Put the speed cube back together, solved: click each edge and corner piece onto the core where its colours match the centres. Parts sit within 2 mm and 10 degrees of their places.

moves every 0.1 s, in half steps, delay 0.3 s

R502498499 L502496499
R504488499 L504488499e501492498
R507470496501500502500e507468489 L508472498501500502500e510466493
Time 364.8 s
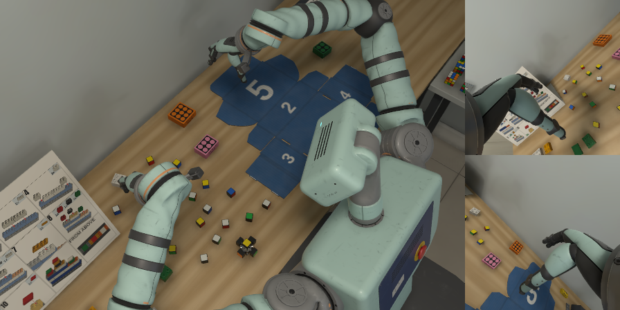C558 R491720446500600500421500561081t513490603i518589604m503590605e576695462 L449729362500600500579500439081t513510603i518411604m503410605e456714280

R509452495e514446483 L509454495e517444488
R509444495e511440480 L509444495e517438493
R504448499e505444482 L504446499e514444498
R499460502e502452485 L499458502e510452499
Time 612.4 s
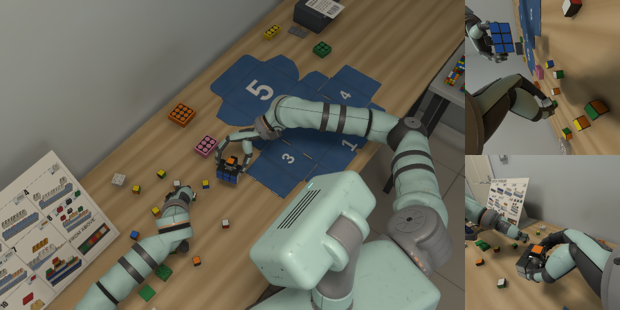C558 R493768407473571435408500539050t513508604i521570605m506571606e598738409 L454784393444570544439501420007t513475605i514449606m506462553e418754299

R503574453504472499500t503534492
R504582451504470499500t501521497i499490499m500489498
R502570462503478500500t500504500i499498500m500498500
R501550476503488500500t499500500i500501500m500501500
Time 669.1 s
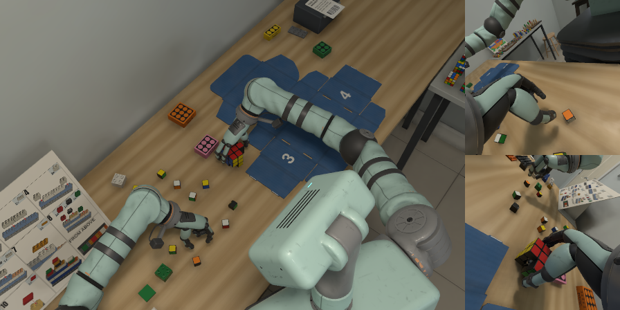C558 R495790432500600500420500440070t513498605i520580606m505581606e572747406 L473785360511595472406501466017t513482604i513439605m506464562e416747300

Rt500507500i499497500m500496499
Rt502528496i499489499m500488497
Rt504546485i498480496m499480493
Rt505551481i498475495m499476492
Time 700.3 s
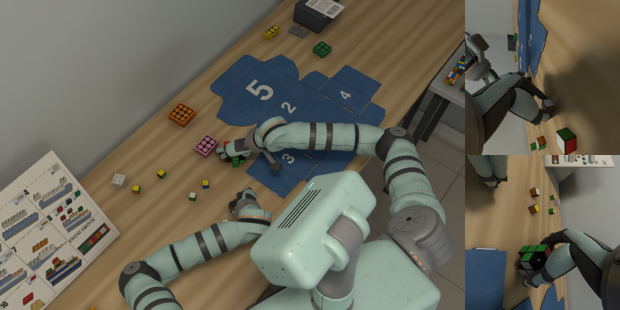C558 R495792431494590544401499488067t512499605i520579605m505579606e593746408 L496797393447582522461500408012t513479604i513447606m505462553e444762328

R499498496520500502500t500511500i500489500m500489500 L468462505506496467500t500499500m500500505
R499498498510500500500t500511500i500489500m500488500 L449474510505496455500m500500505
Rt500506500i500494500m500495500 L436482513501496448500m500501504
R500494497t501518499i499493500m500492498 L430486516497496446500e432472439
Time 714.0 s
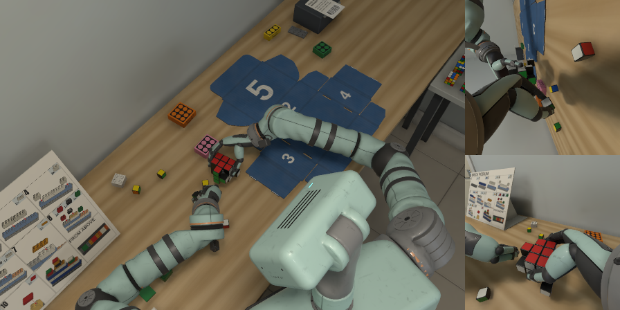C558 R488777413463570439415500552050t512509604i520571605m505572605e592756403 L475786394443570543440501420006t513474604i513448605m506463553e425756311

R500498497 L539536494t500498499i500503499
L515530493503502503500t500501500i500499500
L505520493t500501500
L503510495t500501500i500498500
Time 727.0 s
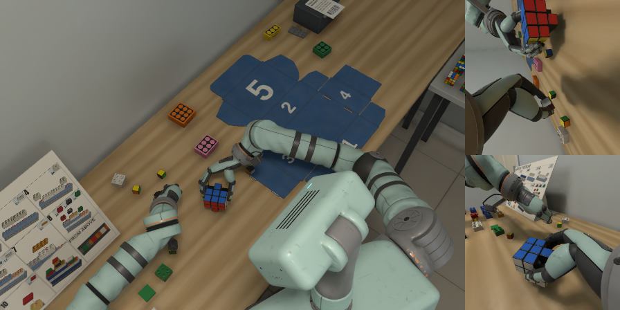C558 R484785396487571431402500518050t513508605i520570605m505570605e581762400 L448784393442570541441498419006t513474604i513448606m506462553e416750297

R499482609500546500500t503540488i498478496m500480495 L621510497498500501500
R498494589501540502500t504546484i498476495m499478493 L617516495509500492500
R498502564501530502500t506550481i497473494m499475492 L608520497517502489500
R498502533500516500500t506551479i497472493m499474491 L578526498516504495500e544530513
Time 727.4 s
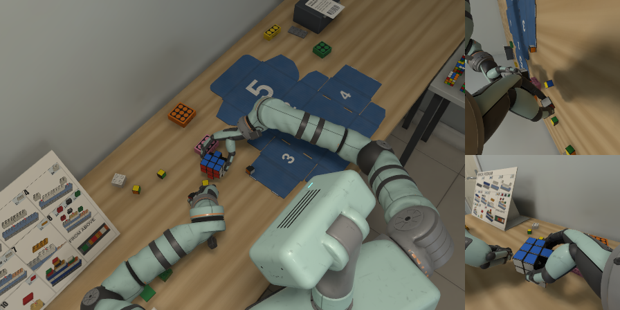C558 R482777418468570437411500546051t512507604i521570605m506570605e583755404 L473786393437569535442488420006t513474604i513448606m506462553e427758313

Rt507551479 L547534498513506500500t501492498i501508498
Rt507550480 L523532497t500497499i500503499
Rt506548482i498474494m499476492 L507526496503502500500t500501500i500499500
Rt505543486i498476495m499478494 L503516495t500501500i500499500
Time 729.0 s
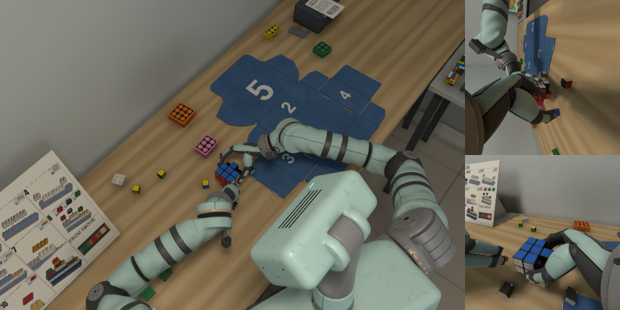C558 R493785411456570444421500561050t513507605i520570605m504570605e601760400 L483781391462586535430499428018t513482604i513439606m506463561e430758316

Rt505540488i497479496m498480494 L492490499496502495500
Rt504536491i498481497m499483496
Rt504533492i498483497m499484496
R500498497t503531494i499484498m500485497
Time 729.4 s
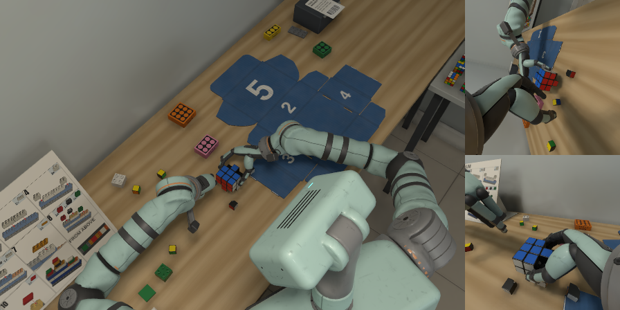C558 R493785410456570444421500561050t512507605i521569605m506570605e602761399 L474775391477594525426500433018t513482604i513439606m505464562e420746311

R501506492502500499500m500486497
R501514486t503540489i498479496m500481495
R504520476502500499500t504547484i498476495m499478493
R505522468t505551480i498473494m499475492
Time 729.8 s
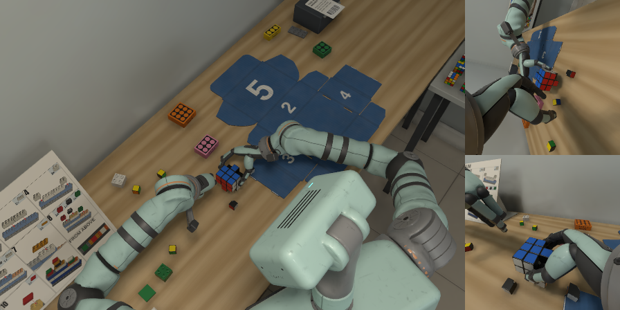C558 R493786409457570444421500561051t513507605i520570605m505570605e602761399 L474774392477594525426500433018t513482604i513439606m506464562e420746311

R505514468t505552479i498472493m499475491
R504506473
R502500480506500501500t505551479
R502494483514500501500t505548482i497474494m499476492
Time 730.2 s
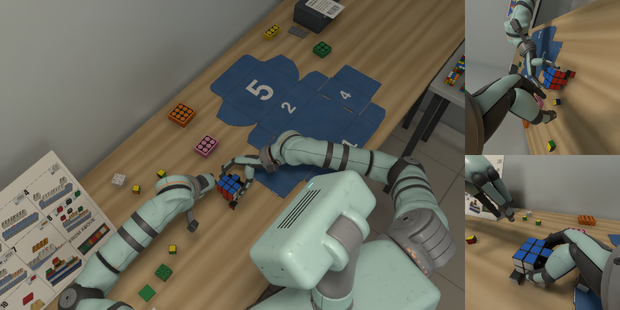C558 R494791404457571444421500561050t513507604i521569605m505569605e603763397 L474774392477594525426500433018t513482604i513439606m506464562e420746311

R503488482527500504500t505544486i497477496m500479494
R504482479541500506500t504540489i498479496m500481495
R504480473549500506500t503536491i498481497m500483496
R503480469553500505500t502534492i499482497m500484496
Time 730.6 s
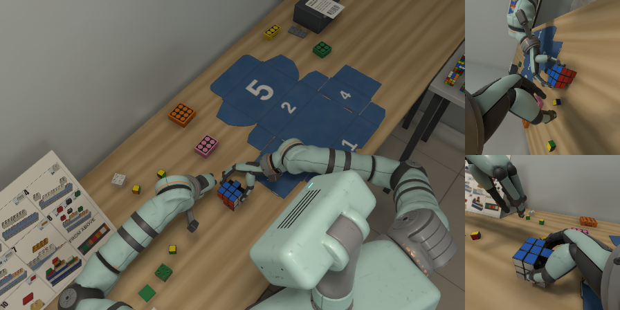C558 R494791400456575450421495561050t513507604i520570605m505569605e604765395 L474774392477594525426500433018t513482604i513439606m506464562e420746311

R503484469556502506500t502533492
R503488469555504507500t502536491i499481497m500483496
R505490468553506505500t503542487i498478496m499479494
R503494469552506504500t504548482i497474494m499476492
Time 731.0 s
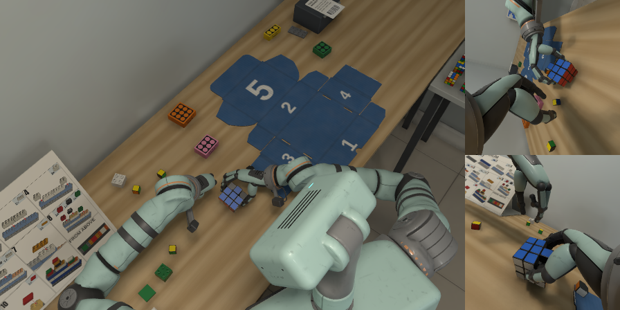C558 R495788396453586482422469554051t513507604i520570605m505570605e607770390 L474774391477594525426500433018t513482604i513439606m506463562e420746311

R501504476537504501500t505550481i497473494m499475492
R503512485522502498500
R505518491510502497500t505548482
R506526495t505547483i498473494m499475492
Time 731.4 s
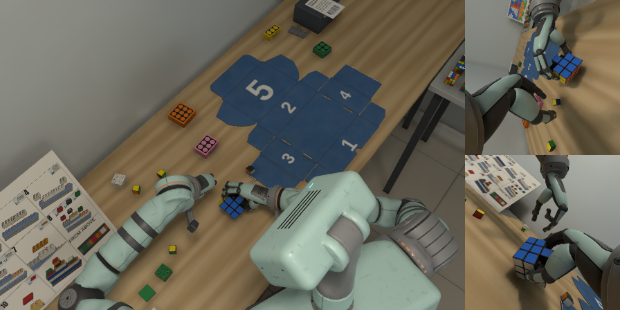C558 R496786391449584518426447540050t513507604i520570605m506570605e607781378 L474774391477594525426500433018t513482604i513439606m506464562e420746311

R504528499497502497500t504545484i498473495m499475493
R503528500
R501528502t504545482i497468494m499470492
Rt505545480i497466493m499468491
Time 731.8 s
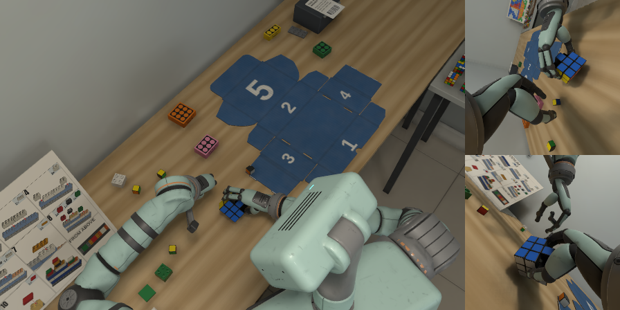C558 R496787389449582525427443537050t513512604i521574605m506574605e607784373 L474774391477594525426500433018t513482604i513439606m506464562e420746311

R500522503
R497516503
R494506505496500495500
R494496508492500496500
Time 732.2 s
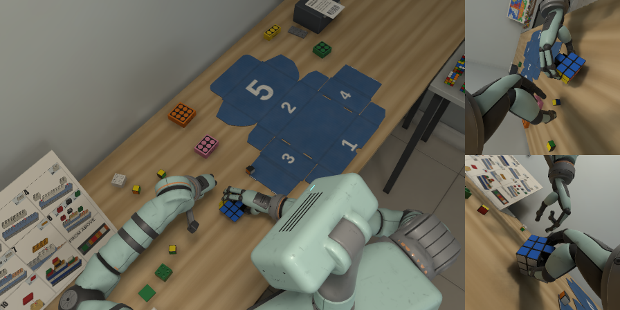C558 R497788389449582525427443538050t513514604i521576605m506576605e608785372 L474774391477594525426500433018t513482604i513439606m506464562e420746311

R493482516478498495500
R495470525465494495500i497469494m499470491
R501458533462494492500t505545482i497472495m499474492
R510454544469498487500t505542485i497475496m499476494 L506498498500498500500
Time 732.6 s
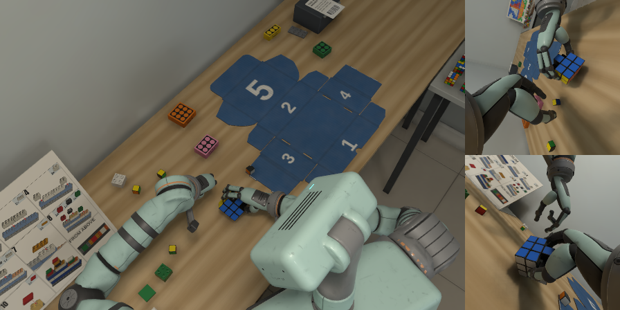C558 R496787390451584520426447541050t512511604i521573605m506573605e606784374 L474775392477594525426500433018t513482604i513439606m506464562e420746311

R523456566489498478500t504539487i498476496m498477494 L522504511500488500500
R535458587515496467500t504538489i498478497m499479495 L541510531500480500500
R541462598529494463500t503537489 L564516551500476500500
R542466600537492463500t503536489i498479497m499480495 L582520562500476500500
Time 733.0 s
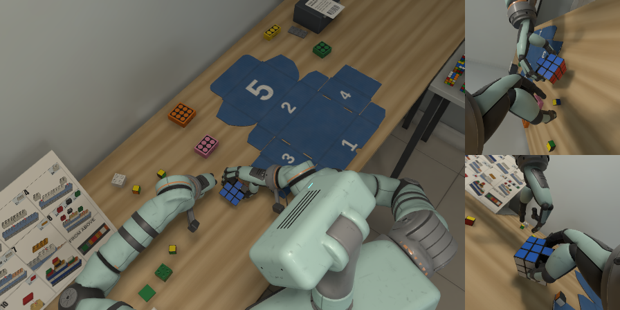C558 R497779398458591498421465550050t513510604i520572605m506573606e604774388 L474775392477594525427500431018t513482604i513439606m506464562e420746311

R544466601541492464500 L588522567
R545466600542490466500t504540487i498478497m499479495 L588522567503504500500
R543468597543488467500t505545484i498476496m500477494 L582522560503522500500
R541468595546486468500t505547481i498474495m500476493 L570518551503530500500
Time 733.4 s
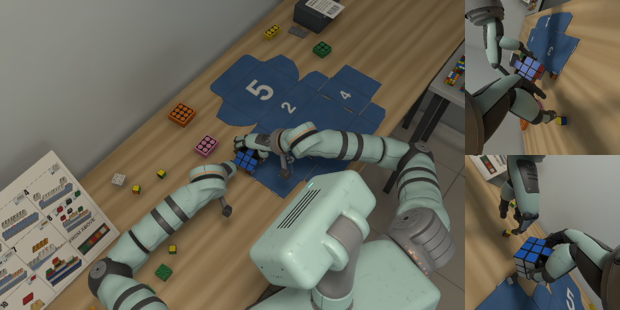C558 R506772421484597519410478539050t512509604i520572605m505572606e606754402 L489779404473594520439499420018t513482604i513439606m506463562e432749325

R543468594546486471500 L546510535502522499500
R540472591545484473500t505546482 L525504518502512499500
R532478572536486478500t505544483 L511502507
R525482549527490486500 L504500502
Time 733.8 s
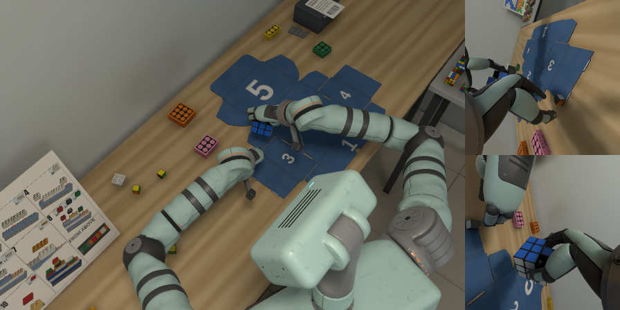C558 R517765445504587549403490524050t512510604i521572605m506572605e608742406 L506784417476594524428499430018t513482604i513439606m506463562e448750338

R512488524515496493500t504543485i498476496m499477494
L500496497
R497498497t504542486m499478494
Rt504541486i497477496
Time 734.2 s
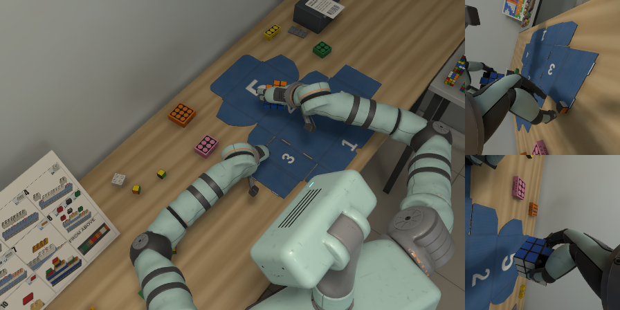C558 R524760461509571569401500514050t513510604i521572605m506572605e612738406 L508785420477594525426500433018t513482604i513439606m506463562e451750340

Rt504540487
R500496497i497478497m499479495
L499496496
hold
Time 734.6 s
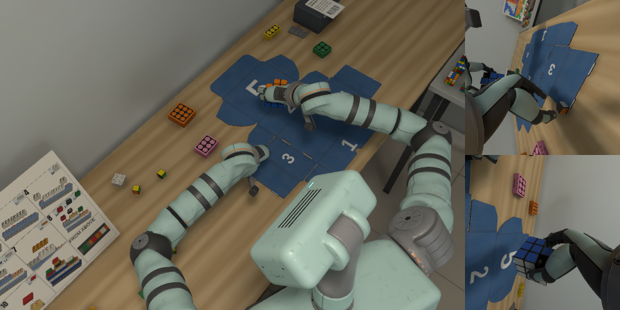C558 R524761461510571570401500514050t513509604i521572605m506572605e611738406 L508785420477594525426500433018t513482604i513439606m506463562e451750340

Rt504542485i498477496
hold
Rt504543485m499478494
hold
Rt504541486 L497504497
L496516501
L494528502
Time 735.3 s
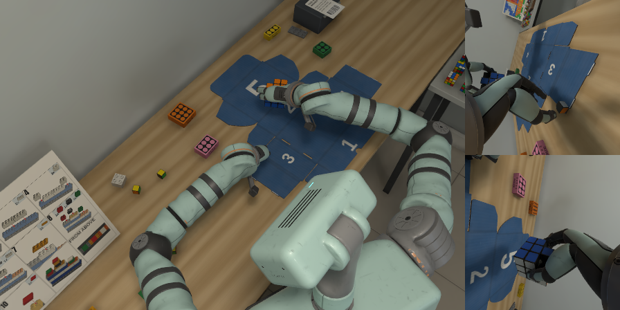C558 R524760461510571570401500514050t513510604i520572605m506572605e612738406 L508785419477594525426500433018t513482604i513439606m506463562e451750340

L494538502500498500500
L496534501t500495500i500507500
L497524500
L499512498i500507499
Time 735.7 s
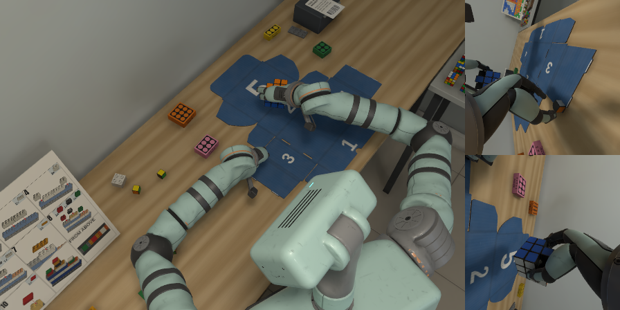C558 R524761461510571570401500514050t513509604i520572605m505572605e612738406 L507789420477594525426500433018t513482604i513439606m506463562e452752339

L500504497t499496500i500507499
Lt499496500i500506500
Lt500498500i500503500
Lt501497499i501503499
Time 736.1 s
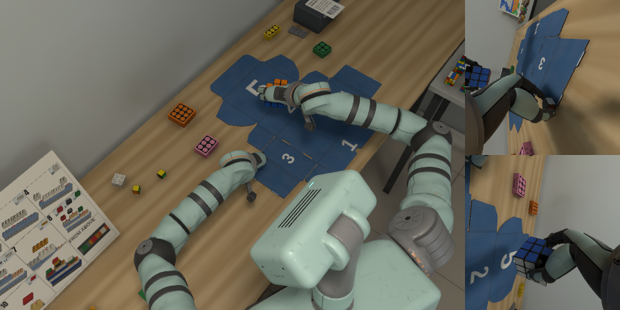C558 R524761461510571570401500514050t513509604i520572605m505572605e612738406 L507795421477594525427500432010t513478604i513446606m506463562e453755338

Lt501492498i501507497m500500498
Lt501489496i501509496m500500497
Lt501490497
Lt501489497i502510497m500500497
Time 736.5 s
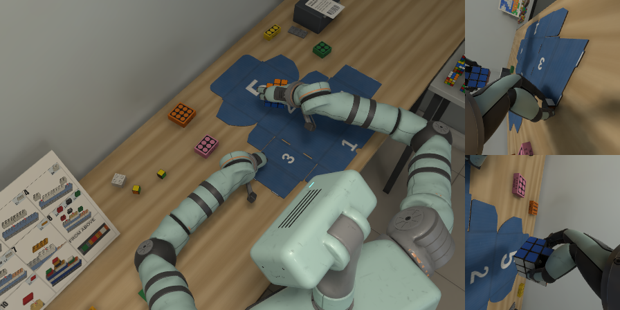C558 R524760461510571570401500514050t513509604i520572605m505572605e612738406 L507796421477594525427500432008t513477605i513449606m506463562e453755338

R498494494 Lm500500497
hold
hold
Lm500500497
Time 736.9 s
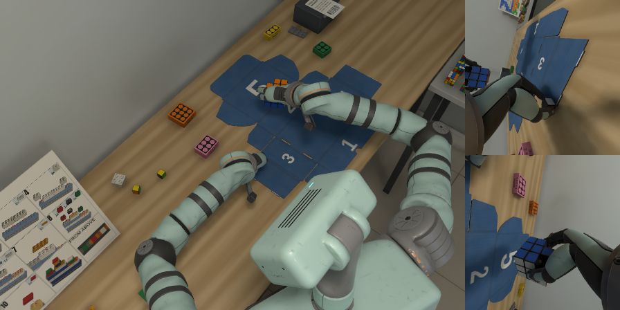C558 R524761461510571570401500514050t513509604i520572605m505572605e612738406 L507796421477594525427500432006t513475604i513449605m506463559e453755338

hold
hold
Lm500500498
R498498494
R488506476502510499500 L498488494
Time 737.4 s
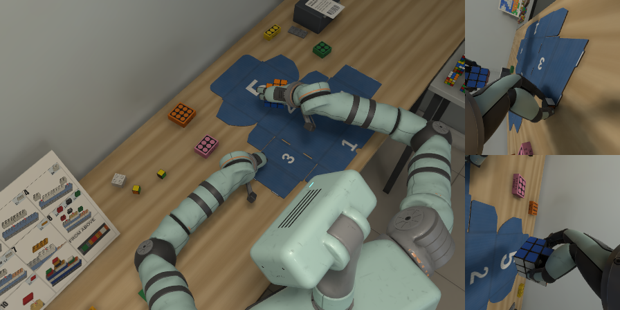C558 R524760461510571570401500514050t513509604i520572605m505572605e611738406 L507796421477594525427500432006t513475604i514449605m506463555e453755338

R476516452502522499500 L495478491
R462526425500534500500t503541486i499477496 L485462479502498499500
R453534404500540500500 L471450462500494500500
R451534395503534500500 L451452440500492500500
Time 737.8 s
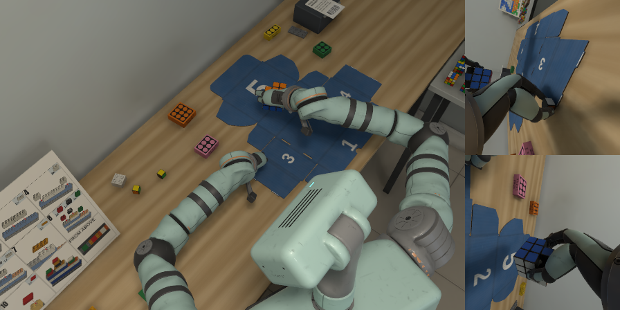C558 R522762457514571569402500519050t513509604i520572605m505572605e610739406 L507794420477594525427500432006t513475604i514449605m506463553e453755338

R453536394503522500500 L434460422500492500500
R454538393502508499500t503540487 L428464414500490500500
R454540393502494499500 L426464413498490501500
R457540393502480499500t504539488i498479497m499479495 L426464413498490501500
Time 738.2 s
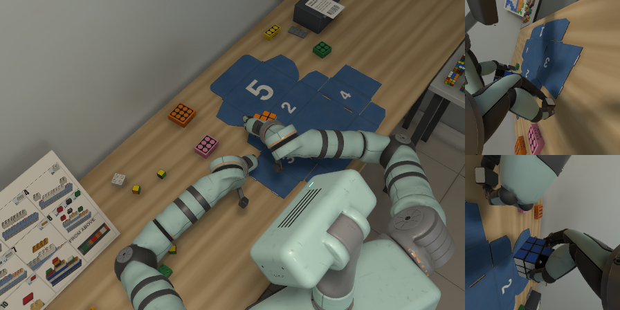C558 R513770437530570564410499543050t512509604i521572605m506572605e595751405 L499785410476594525430501429006t513475604i514449605m506463553e443753334

R460540394500470500500t503531493i498484498m499484497 L429466416498490501500
R462540399500464500500t501511499i499494500m500494499e487512490 L442472431498492501500
R467538408500460500500t500499500i500501500m500501500e492502499 L460480450497494500500
R473532429500470500500t500499500e489506496 L479490474
